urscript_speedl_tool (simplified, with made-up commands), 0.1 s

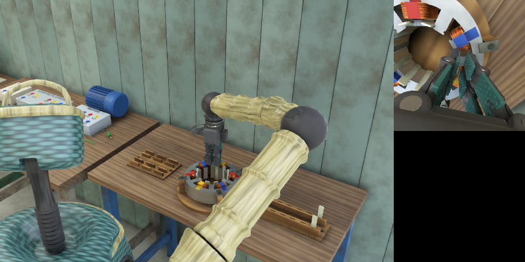R 54 903 1359, 1 100 -1, 33 1 94, 11. Camera 1007, 0 50 87, 100 1 0

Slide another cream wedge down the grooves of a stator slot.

speedl(in_tool([0.000, 0.000, 0.000, 0.00, 0.00, 0.00]), a=5)
rq_move(215)
